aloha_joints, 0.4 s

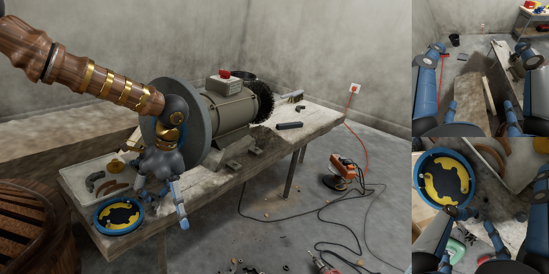R joints -22 -14 62 68 19 -70 -18, 241 -524 30, -3 16 -99, 87 -48 -10, 29, tips 0 -24 179, 144 0 160, 0 25 179, -144 0 160. L joints 80 31 -74 134 57 -75 128, 641 195 726, 66 -56 -50, -13 -74 66, 195, tips 0 110 179, 110 0 179, 0 -110 179, -110 0 179. Torso joints 416. Base. Camera -314 -828 579, 84 25 -48, 33 -94 8
[1.399, 0.537, -1.294, 2.337, 1.001, -1.314, 2.243, 1.00, 0.000, 0.110, 0.179, 0.110, 0.000, 0.179, 0.000, -0.110, 0.179, -0.110, 0.000, 0.179, -0.393, -0.237, 1.090, 1.195, 0.326, -1.228, -0.317, 0.15, 0.000, -0.024, 0.179, 0.144, 0.000, 0.160, 0.000, 0.025, 0.179, -0.144, 0.000, 0.160, 0.416, 0.000, 0.000, 0.000]

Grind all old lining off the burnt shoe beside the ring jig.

[1.399, 0.537, -1.294, 2.337, 1.001, -1.314, 2.242, 1.00, 0.000, 0.110, 0.179, 0.110, 0.000, 0.179, 0.000, -0.110, 0.179, -0.110, 0.000, 0.179, -0.402, -0.224, 1.110, 1.171, 0.314, -1.211, -0.328, 0.15, 0.000, -0.025, 0.179, 0.146, 0.000, 0.157, 0.000, 0.025, 0.179, -0.147, 0.000, 0.156, 0.416, 0.000, 0.000, 0.000]
